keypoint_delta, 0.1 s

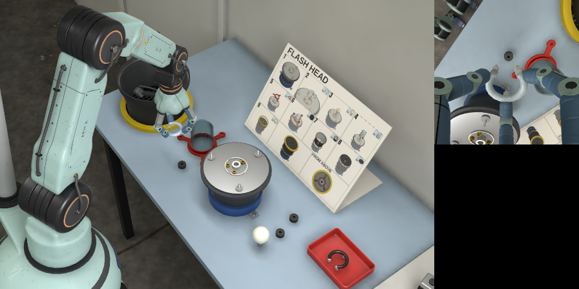R -120 1230 1151, 0 100 0, 67 0 74, 46, tips 0 -31 146, 27 15 146, -26 15 146. Base. Camera 1408, 0 75 66, 100 0 0

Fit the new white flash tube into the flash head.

R543487475519500505481500495t500515495i479489491m520489491 B500500500
